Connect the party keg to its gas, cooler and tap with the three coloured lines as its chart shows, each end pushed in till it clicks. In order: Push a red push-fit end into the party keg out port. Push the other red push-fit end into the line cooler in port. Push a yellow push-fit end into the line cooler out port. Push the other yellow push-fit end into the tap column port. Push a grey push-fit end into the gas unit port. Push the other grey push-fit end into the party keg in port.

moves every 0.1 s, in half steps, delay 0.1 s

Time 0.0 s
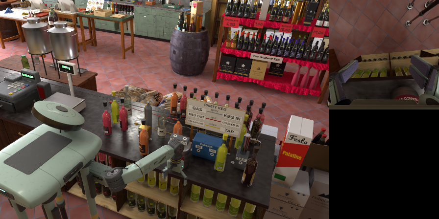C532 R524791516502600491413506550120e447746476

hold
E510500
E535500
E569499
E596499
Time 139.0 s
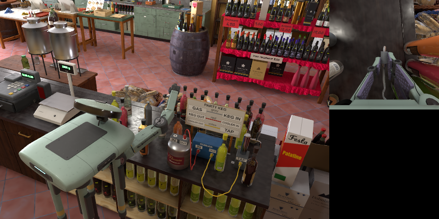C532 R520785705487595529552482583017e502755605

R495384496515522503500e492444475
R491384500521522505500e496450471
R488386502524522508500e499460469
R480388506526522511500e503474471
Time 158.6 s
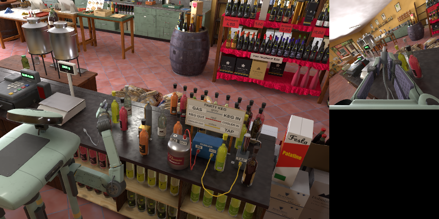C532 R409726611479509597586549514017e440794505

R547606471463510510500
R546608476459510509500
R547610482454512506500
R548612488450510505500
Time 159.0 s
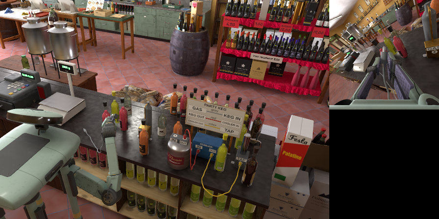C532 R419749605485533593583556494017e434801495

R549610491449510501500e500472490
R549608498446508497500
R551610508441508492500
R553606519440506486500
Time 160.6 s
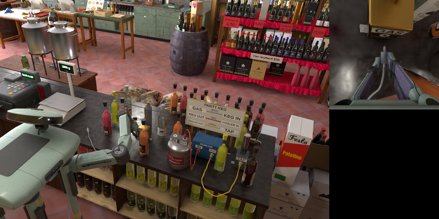C532 R460805634536593510587470462016e444762538

hold
R507498513500498500500
R513498524
R511498524498498500500
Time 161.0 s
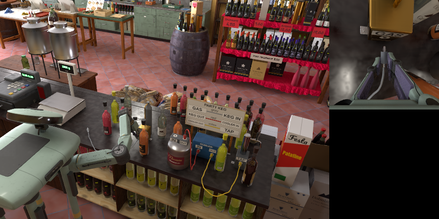C532 R461805635537592511588470463016e444762539

R509498521
R507500515
R506500511
R504500511
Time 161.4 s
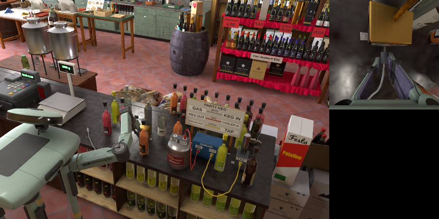C532 R463805639536593510588469463016e443762544

R504500511
R504500507502500498500
hold
R501500504
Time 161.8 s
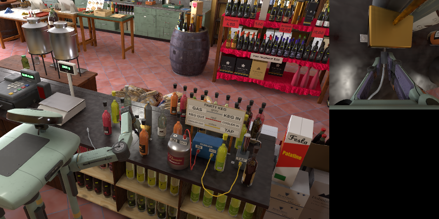C532 R463805641537592510588469463016e443762545

hold
hold
R504500509504498499500
R507500513
R507500515
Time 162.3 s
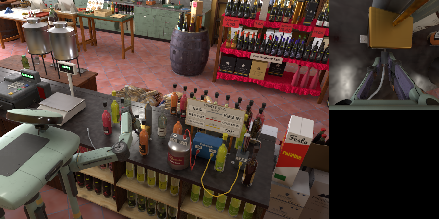C532 R464805641537592511588469464016e443762545

R508500517503500497500
R508500519
R508500519
hold
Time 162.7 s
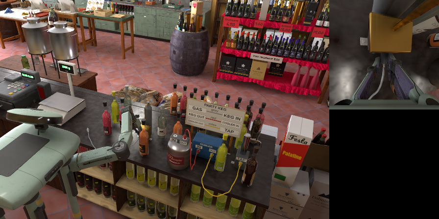C532 R464805643537592510588469463016e443762547

R505500513506498499500
hold
hold
R504500507502500500500
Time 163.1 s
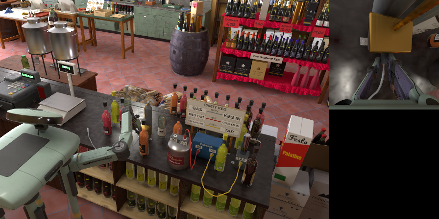C532 R464805643537592511588469464016e443762547

R501500504
R500500500500500500500
R498498498
hold
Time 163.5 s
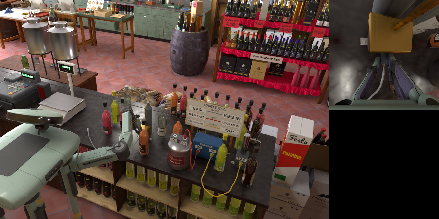C532 R464805643537592511588469464016e443762547

hold
R498500498498500500514
hold
hold
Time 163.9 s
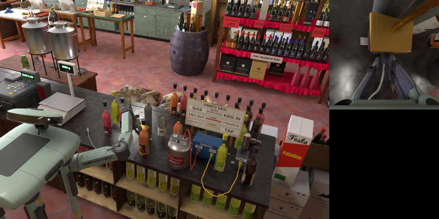C532 R464805643537593510588469464020e443762547

hold
hold
hold
R498484498502498500500
R491468496502494500500
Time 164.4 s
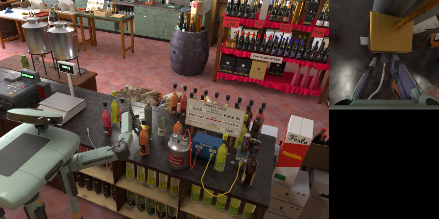C532 R464805642536593510588469464031e443762547

R472448482498480498500e499484476
R452440465493460497500
R433460455489434494500
R422492453486418493504
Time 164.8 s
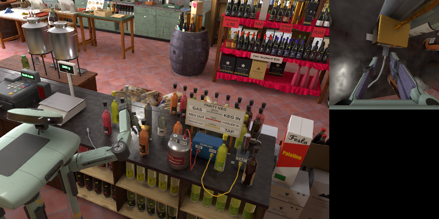C532 R458795639536592515592468478031e443758542

R416514461483408489500
R409520468483404487500
R403520478482404483500
R397516485484406481500e503518485
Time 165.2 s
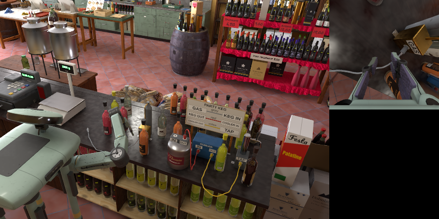C532 R441796630531592526583461540035e443760529

R392512494484406481500
R390508503485406479500
R386504512485404477500
R384500521485404477500
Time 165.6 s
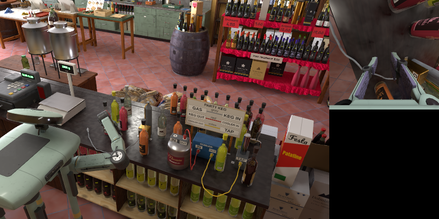C532 R419798629524591534533459585035e443762529

R384498533485406477500
R386498541487408476500
R388496551489408476500
R390496560489406476500
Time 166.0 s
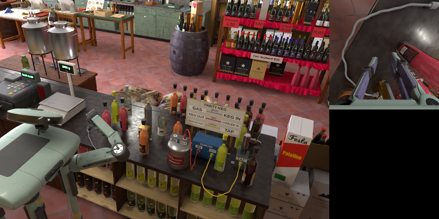C532 R395798635516591538464469588035e442759543

R398498569489408476500
R398500577489406478500
R404502586491406479500
R411508593492406483500
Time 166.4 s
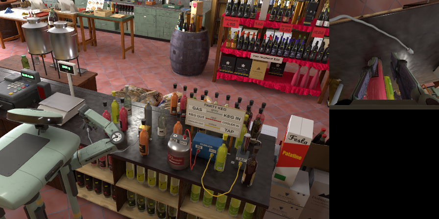C532 R373797649506593537412487546035e436756567

R424514594493410485500e450528601
R439518587496420489500e453536586
R462520563497444495500e465528557
R480518541499464496500
